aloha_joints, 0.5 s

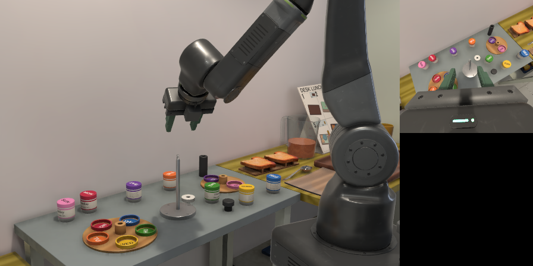R joints -52 18 123 -70 37 -64, 425 222 1056, 66 -8 -74, -12 -99 0, 52. Torso joints 486. Camera -567 652 1309, 87 -42 -24, -43 -90 1
[-0.904, 0.307, 2.139, -1.221, 0.652, -1.116, 0.47, 0.486]

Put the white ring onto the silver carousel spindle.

[-0.843, 0.526, 1.919, -1.076, 0.851, -0.983, 0.47, 0.486]
